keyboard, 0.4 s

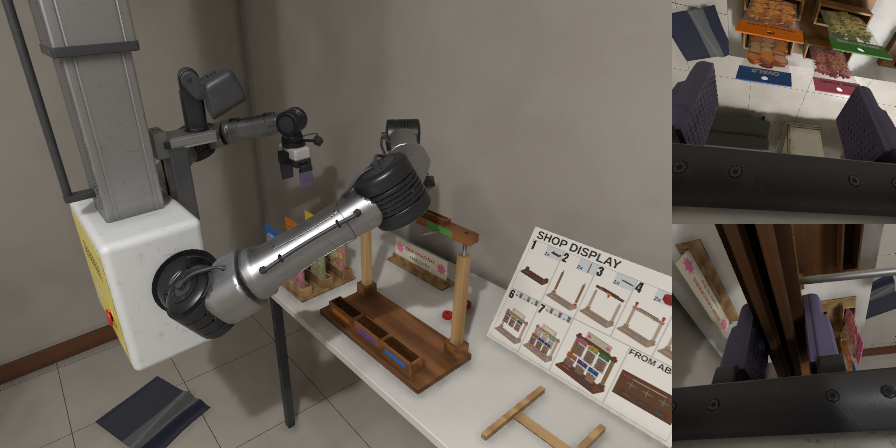R 137 464 1037, 0 100 0, -81 0 -59, 29. L -140 497 1344, 0 100 0, 59 0 -80, 94. Camera 801, -2 44 90, 100 4 0

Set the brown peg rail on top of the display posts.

R> f7 x12
